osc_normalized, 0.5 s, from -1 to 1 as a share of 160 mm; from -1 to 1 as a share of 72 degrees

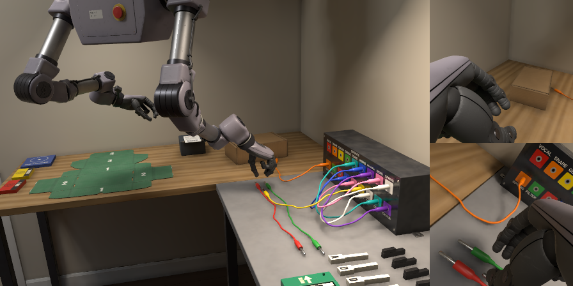R 234 -348 71, 7 4 -100, 64 -77 2, 22, tips 15 29 124, 22 65 125, 5 65 125, -11 40 66, -27 38 59. L 258 131 253, 11 -66 -75, -97 8 -21, 22, tips 15 -28 124, 22 -65 125, 5 -66 125, -11 -40 66, -27 -38 59. Base. Camera -1009 -811 596, 85 44 -29, 44 -89 -6

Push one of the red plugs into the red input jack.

[0.006, 0.017, -0.067, 0.000, 0.000, -0.007, 0.55, 0.000, 0.000, 0.000, 0.000, 0.000, 0.000, 0.000, 0.000, 0.000, 0.000, 0.000, 0.000, 0.000, 0.000, 0.000, 0.000, 0.000, 0.000, 0.000, 0.000, 0.000, 0.53, 0.000, 0.000, 0.000, 0.000, 0.000, 0.000, 0.000, 0.000, 0.000, 0.000, 0.000, 0.000, 0.000, 0.000, 0.000, 0.000, 0.000, 0.000]
